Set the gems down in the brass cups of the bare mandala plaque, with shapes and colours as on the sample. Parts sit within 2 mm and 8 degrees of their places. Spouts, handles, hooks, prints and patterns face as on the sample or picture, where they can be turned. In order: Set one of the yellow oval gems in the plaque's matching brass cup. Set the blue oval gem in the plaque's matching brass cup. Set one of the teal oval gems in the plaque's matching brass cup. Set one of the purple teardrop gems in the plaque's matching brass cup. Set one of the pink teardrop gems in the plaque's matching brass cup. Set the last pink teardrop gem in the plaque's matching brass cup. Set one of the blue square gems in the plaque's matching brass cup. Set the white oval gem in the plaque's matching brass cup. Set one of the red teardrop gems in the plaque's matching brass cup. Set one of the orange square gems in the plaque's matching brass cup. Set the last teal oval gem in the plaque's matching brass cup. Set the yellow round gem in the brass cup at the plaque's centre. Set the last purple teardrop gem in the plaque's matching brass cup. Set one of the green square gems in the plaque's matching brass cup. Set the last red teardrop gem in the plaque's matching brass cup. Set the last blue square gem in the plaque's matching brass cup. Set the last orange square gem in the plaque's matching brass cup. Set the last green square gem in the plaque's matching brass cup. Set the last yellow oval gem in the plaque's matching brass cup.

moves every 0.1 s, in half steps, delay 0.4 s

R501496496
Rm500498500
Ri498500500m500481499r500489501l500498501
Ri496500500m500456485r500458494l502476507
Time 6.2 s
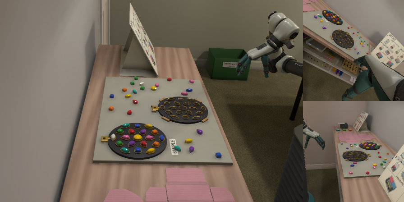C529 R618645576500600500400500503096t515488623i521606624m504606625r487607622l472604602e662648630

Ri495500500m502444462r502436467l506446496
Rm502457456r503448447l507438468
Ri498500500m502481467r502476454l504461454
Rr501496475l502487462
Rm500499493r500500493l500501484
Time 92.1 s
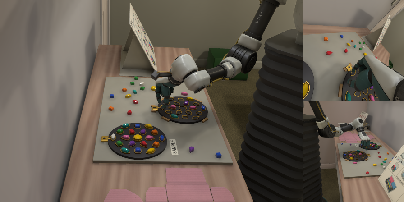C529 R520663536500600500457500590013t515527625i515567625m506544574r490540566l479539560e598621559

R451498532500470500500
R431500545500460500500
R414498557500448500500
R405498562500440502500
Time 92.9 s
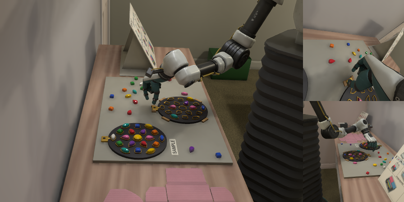C529 R507664545501600500434501575015t515526625i515568625m506544574r490540566l479539560e591620570

R414498555500446502500
R432496543500458502500
R456496530500472502500
R474496517500484502500
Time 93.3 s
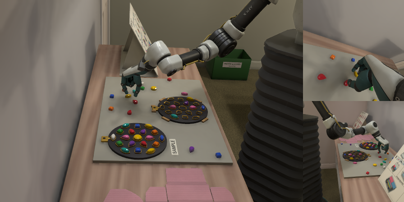C529 R486664558501600500408500540015t515526625i515568625m506544574r490540566l479539560e581613586

R489496507500492502500
R497496504500496500500
R500496502
hold
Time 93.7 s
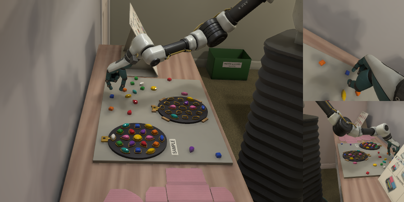C529 R472665567500600500401500511015t515526625i515568625m506544574r490540566l479539560e572606592

hold
hold
R497512492
R494526485498502500500
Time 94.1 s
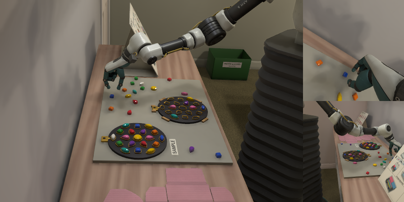C529 R470665569500600500400500507015t515526625i515568625m506544574r490540566l479539560e571605592

R494536483
R497534490
R501522494
R502510498t500506500i500495500
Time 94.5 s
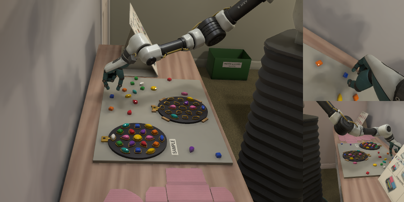C529 R469666568500600500400500507015t515526625i515568625m506544574r490540566l479539560e571605590

hold
R504498501t500506500i500495500
Rt500506500i500494500
Rt500505500i501494500
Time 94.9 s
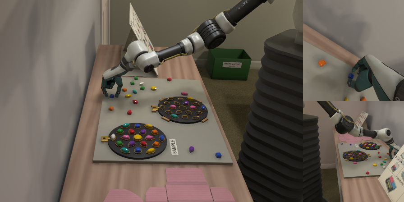C529 R468673566501600499400501508015t515526625i515568625m506544574r490540566l479539560e569606583

Rt500505500i501493500
Rt500503499i501494499
Rt501505498i501493498m500500497r500500498l500500498
Ri501493497r500500497
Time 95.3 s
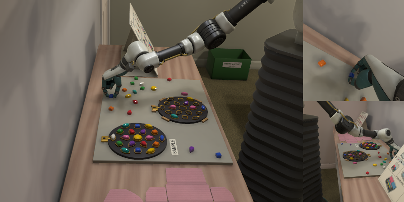C529 R468673566500600499400500508005t515533625i515564626m506544574r490540566l479539560e569606582

R504490501t500509498i501490497m500500497l500500497
R508480501t500508498m500500497r500500497
R518464500
R536458499i501492498m500500497r500501498l500501498
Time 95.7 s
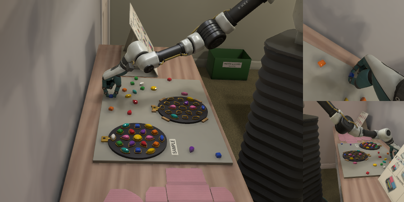C529 R468673566500600499400500508004t515534625i515562627m506544573r490540565l479539559e569606583

R569464499500496502500
R599476499500494500500
R623486498500494500500
R640492497500494500500
